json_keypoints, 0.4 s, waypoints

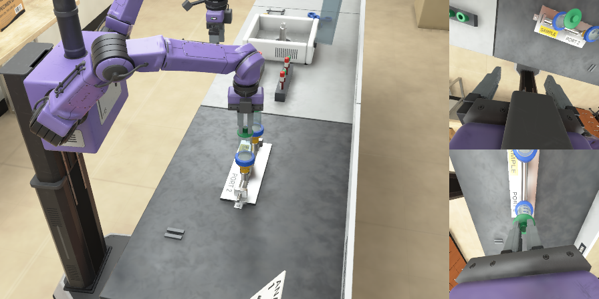R 566 -115 229, 0 0 -100, 100 9 0, 15. L 450 150 350, 0 0 -100, 0 -100 0, 94. Base. Camera 672 -1215 1016, -12 78 -62, 99 14 -2
{"right": {"points": [566.6, -114.6, 348.8, 549.1, -116.6, 228.8, 583.7, -113.4, 228.7]}, "left": {"points": [449.9, 149.9, 469.8, 449.9, 92.9, 349.9, 449.9, 206.9, 349.8]}, "base": [0.0, 0.0, 0.000]}

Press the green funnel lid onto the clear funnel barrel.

{"right": {"points": [567.0, -114.7, 340.8, 551.9, -116.6, 220.8, 581.7, -113.8, 220.8]}, "left": {"points": [449.7, 150.0, 469.8, 449.7, 93.0, 349.8, 449.7, 207.0, 349.7]}, "base": [0.2, 0.0, 0.000]}
